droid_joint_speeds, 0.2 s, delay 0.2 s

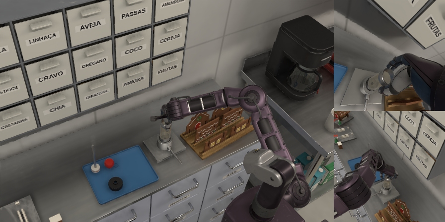R joints 120 15 -129 87 83 -65 98, 597 -66 159, 0 0 -100, 90 -44 0, 53, tips 11 6 104, 21 71 105, 4 72 106, -9 34 50, -19 34 45. Torso joints 705. Base. Camera -207 556 1322, 54 -42 -73, -56 -83 6

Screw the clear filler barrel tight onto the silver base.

[-0.29, 0.48, 0.37, -0.16, 0.67, 0.73, -2.54, 0.38, 0.005, 0.005, 0.000, 0.000, 0.000, 0.000, 0.000, 0.000, 0.000, 0.000, -0.001, 0.005, 0.000, 0.000, 0.000, 0.000, 0.000, 0.000, 0.00]
